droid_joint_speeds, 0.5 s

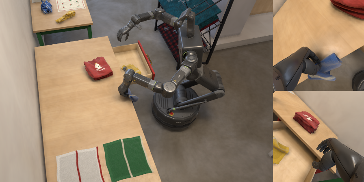R joints 83 53 -65 100 72 -55 13, 606 -192 882, 17 11 -98, 82 53 21, 44, tips 15 17 125, 21 76 126, 4 76 126, -13 77 122, -28 80 109. L joints 92 57 -77 82 77 -86 42, 557 371 821, -40 -13 -91, -86 -28 42, 0, tips 14 -44 122, 16 -59 125, 4 -58 126, -13 -52 122, -28 -54 110. Torso joints 171. Base. Camera 563 1588 2383, -4 -62 -78, -100 0 6

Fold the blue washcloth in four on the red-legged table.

[0.00, 0.00, 0.00, 0.00, 0.00, 0.00, 0.00, 0.54, 0.000, 0.000, 0.000, 0.000, 0.000, 0.000, 0.000, 0.000, 0.000, 0.000, 0.000, 0.000, 0.000, 0.000, 0.000, 0.05, -0.26, -0.06, -0.56, 0.03, 0.04, -0.29, 1.00, 0.000, 0.000, 0.000, 0.000, 0.000, 0.000, 0.000, 0.000, 0.000, 0.000, 0.000, 0.000, 0.000, 0.000, 0.000, 0.001, 0.000, 0.000, 0.000]
